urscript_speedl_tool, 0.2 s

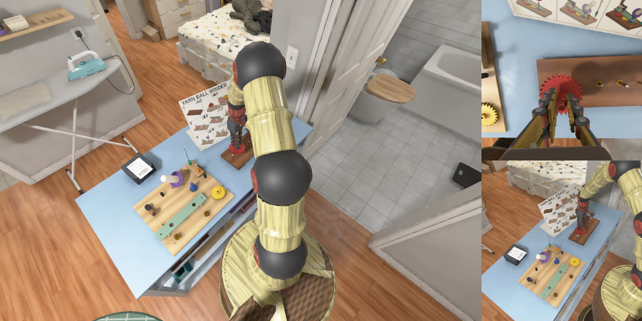R -16 837 675, -1 100 -1, 67 1 74, 16. Base. Camera 967, 0 83 56, 100 0 0

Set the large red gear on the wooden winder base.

speedl(in_tool([0.008, 0.082, 0.052, 0.00, 0.00, 0.00]), a=5)
rq_move(238)
set_base([0.000, 0.000, 0.00])
